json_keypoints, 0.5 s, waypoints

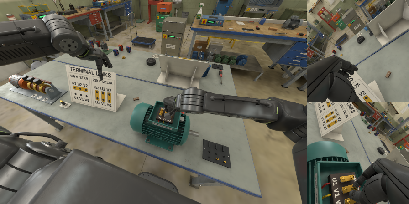R 416 55 265, 0 -1 -100, 74 67 -1, 0, tips 13 30 104, 13 49 106, 5 38 56, -9 34 50, -18 34 45. L 443 371 404, 0 0 -100, -98 -21 0, 81, tips 13 10 103, 18 -89 104, 3 -90 105, -11 -90 102, -24 -88 86. Base. Camera 126 28 676, 61 21 -77, 33 -94 0
{"right": {"points": [415.9, 55.5, 384.5, 408.4, 47.9, 264.6, 423.4, 61.4, 264.5], "thumb": [12.8, 30.4, 104.5], "index": [13.3, 48.9, 105.9], "middle": [5.3, 37.5, 55.6], "ring": [-8.7, 34.4, 49.9], "little": [-18.1, 34.2, 45.3]}, "left": {"points": [443.4, 370.7, 523.6, 394.0, 360.2, 403.6, 492.3, 381.3, 403.5], "thumb": [12.6, 10.4, 103.3], "index": [17.7, -89.0, 104.3], "middle": [3.4, -89.5, 105.3], "ring": [-10.5, -90.1, 102.1], "little": [-23.7, -87.9, 85.7]}, "base": [0.0, 0.0, 0.000]}

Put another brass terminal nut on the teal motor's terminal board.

{"right": {"points": [422.4, 88.8, 362.5, 415.6, 81.5, 242.5, 430.4, 96.3, 242.6], "thumb": [13.3, 37.1, 102.5], "index": [14.2, 42.5, 104.0], "middle": [5.3, 37.5, 55.5], "ring": [-8.9, 34.6, 49.9], "little": [-17.6, 33.4, 45.9]}, "left": {"points": [443.2, 370.1, 523.2, 393.3, 359.5, 403.5, 491.7, 380.2, 402.9]}, "base": [0.3, 0.4, 0.000]}
